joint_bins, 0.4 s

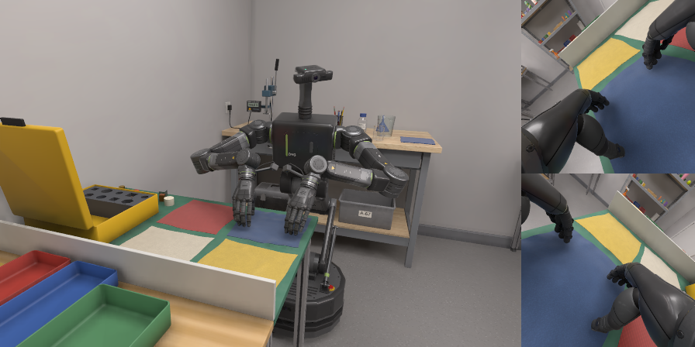R joints 76 35 -67 109 44 -80 59, 553 -85 806, 0 7 -100, 99 16 1, 85, tips 15 -3 124, 21 97 125, 4 97 125, -13 98 122, -27 95 107. L joints 77 34 -68 109 43 -80 60, 553 81 805, 0 -7 -100, -99 16 -2, 85, tips 15 3 124, 21 -97 126, 4 -96 125, -13 -97 122, -28 -98 106. Torso joints 170. Base. Camera 1589 303 1307, -91 -31 -29, -33 95 2

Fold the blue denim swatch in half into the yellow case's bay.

126 128 127 127 126 130 128 226 128 128 128 128 128 128 128 128 128 128 128 128 128 128 128 126 128 127 127 125 130 128 226 128 128 128 128 128 128 128 128 128 128 128 128 128 128 128 128 128 128 128
